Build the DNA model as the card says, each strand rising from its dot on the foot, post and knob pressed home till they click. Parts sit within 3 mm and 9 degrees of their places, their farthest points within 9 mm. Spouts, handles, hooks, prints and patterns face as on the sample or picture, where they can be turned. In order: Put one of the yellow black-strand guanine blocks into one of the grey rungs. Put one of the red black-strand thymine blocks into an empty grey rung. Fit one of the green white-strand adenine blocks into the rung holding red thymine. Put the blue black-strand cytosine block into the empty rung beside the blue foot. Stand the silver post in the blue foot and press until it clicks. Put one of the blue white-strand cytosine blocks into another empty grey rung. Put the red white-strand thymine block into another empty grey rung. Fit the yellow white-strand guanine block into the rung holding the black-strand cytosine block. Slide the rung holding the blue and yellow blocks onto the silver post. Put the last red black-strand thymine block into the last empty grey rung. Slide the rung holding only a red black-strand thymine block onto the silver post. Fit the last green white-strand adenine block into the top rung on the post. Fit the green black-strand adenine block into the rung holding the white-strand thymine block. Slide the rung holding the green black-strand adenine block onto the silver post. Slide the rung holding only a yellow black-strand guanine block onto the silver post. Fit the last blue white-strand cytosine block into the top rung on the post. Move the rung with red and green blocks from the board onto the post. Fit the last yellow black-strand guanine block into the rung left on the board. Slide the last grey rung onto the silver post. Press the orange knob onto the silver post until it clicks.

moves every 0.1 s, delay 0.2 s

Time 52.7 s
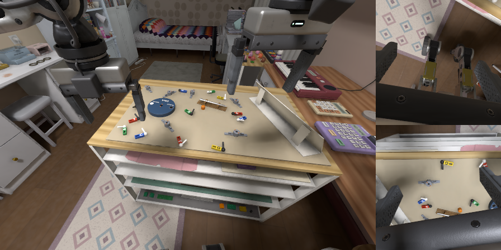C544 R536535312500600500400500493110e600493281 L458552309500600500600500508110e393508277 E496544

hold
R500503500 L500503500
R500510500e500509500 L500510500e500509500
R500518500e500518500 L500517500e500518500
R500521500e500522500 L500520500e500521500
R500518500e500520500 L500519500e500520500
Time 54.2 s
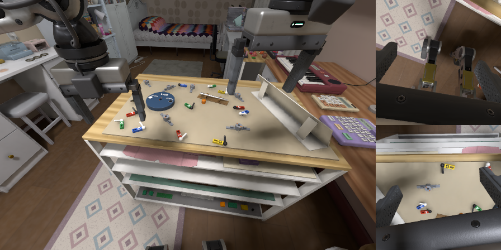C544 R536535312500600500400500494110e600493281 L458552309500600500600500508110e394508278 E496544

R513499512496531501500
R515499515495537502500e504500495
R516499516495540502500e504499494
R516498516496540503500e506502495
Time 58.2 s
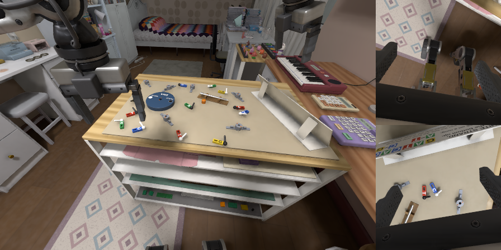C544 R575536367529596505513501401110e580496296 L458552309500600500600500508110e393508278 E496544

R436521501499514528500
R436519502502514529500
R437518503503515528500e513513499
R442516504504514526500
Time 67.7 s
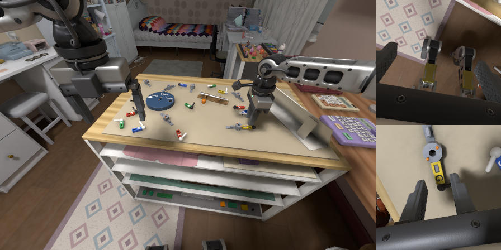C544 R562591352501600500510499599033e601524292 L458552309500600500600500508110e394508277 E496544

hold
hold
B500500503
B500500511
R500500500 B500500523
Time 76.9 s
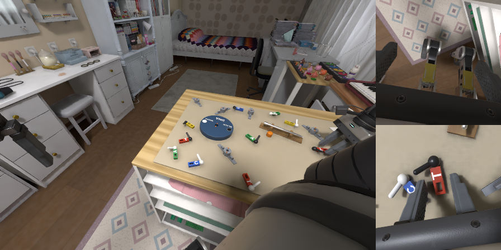C541 R630603332472596506521500598033e617540263 L422553277500600500582500557110e383509217 E466541

R500500500
hold
R500500500500500500477
hold
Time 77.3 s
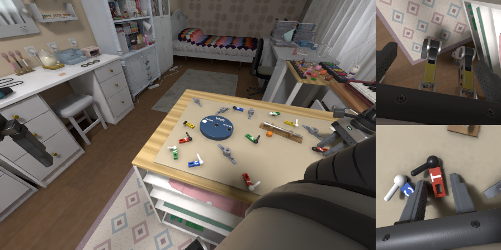C541 R630604332472596506521500598033e617540263 L422553277500600500582500557110e383509217 E466541

hold
hold
R500498500500500500495
R500490500e500500498
R498480502500502500500e500499497
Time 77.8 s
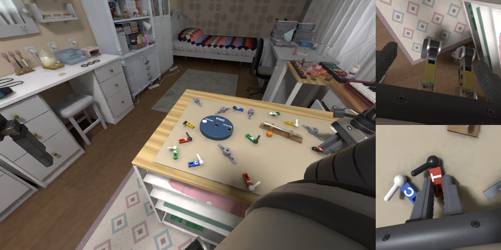C541 R630604332472596506520500598014e617540263 L422553277500600500582500557110e383509217 E466541

R488475514500511500500
R477476529500521500500
R467485542500530500500
R462494549500537500500e498499520
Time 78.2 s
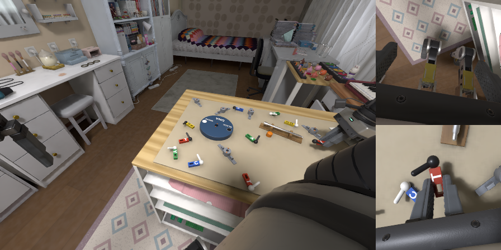C541 R625594339473596511537500593014e617539264 L422553277500600500582500557110e383509217 E466541

R460499552500540501500
R459500552501541501500
R459501551501541500500e493491537
R460500551500540500500e487492546
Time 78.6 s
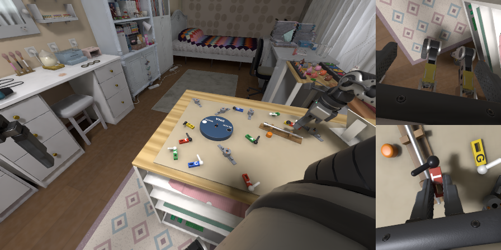C541 R607594361483596524582500558014e616537276 L422554277500600500582500557110e383509217 E466541

R461500551500540500500
R461500550501541500500
R463501546501539500500
R466500542500535500500
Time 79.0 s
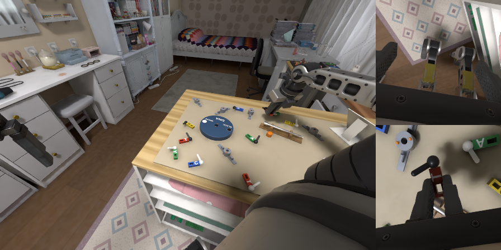C541 R590593383500596529600500501014e608531298 L422553277500600500582500557110e383509217 E466541

R474500532500527500500
R483500521501518500500
R492500510501509500500
hold
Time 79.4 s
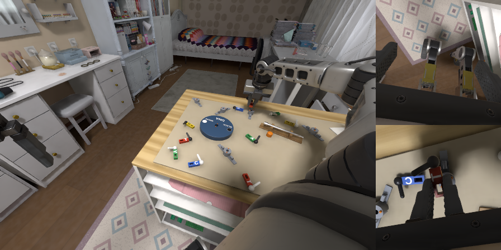C541 R578593398512596527592500460014e594529315 L422554277500600500582500557110e383509217 E466541

hold
hold
hold
hold
R501500499
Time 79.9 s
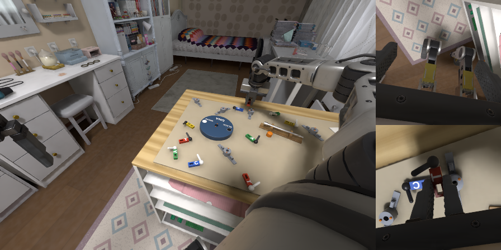C541 R577593399513595527591500458014e593529316 L422553277500600500582500557110e383509217 E466541

hold
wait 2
R509503504
R516507507
R516509506500500501500
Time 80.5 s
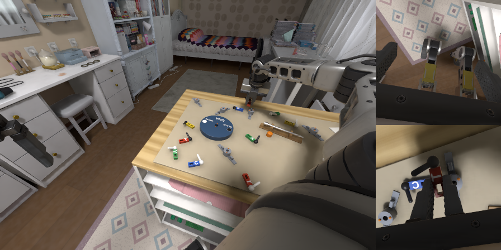C541 R578593399513595527591500459014e593529316 L422553277500600500582500557110e383509217 E466541

R511508505
R507508503
R504509502
R502509501
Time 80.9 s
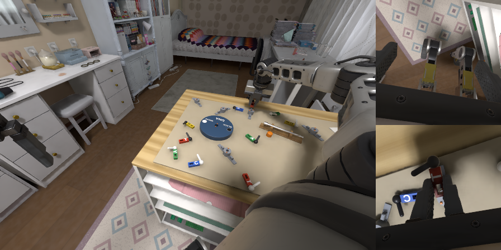C541 R584597401512596527591501459014e592530317 L422553277500600500582500557110e383509217 E466541

R501510500
R500510500
R500509500
R500508500
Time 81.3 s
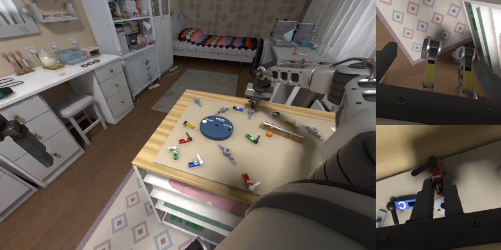C541 R585601401512596527591501458014e591531318 L422553277500600500582500557110e383509217 E466541

hold
hold
hold
R500500500500501500519
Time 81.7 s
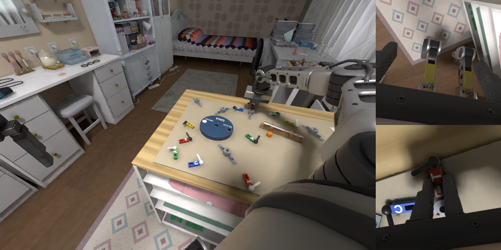C541 R585603401512596527591501459014e591531318 L422553277500600500582500557110e383509217 E466541

hold
hold
hold
R500498500
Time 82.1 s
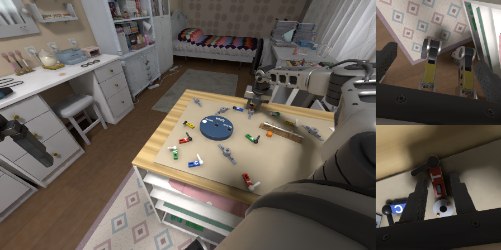C541 R585603401512596527591501458033e591531318 L422553277500600500582500557110e383509217 E466541

R501489500
R504480499500503500500
R517479495500515500500
R531482491499529500500
